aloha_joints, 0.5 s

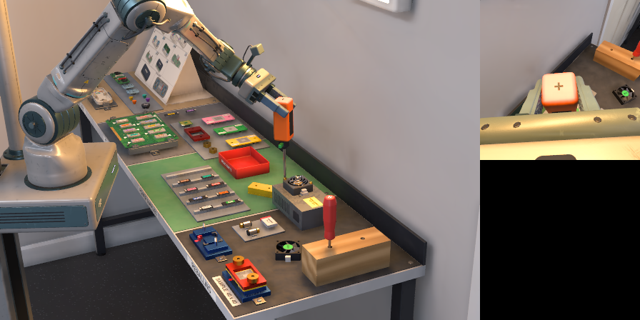R joints 23 40 61 117 70 -69 123, 633 105 280, 77 -33 -54, -40 -92 -1, 42. Torso joints 586. Base. Camera 556 -1690 943, -2 91 -41, 100 1 -3
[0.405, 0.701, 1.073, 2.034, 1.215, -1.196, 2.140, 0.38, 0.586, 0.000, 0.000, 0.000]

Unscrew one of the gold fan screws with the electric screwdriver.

[0.402, 0.717, 1.063, 2.031, 1.212, -1.189, 2.138, 0.29, 0.585, 0.000, 0.000, 0.000]
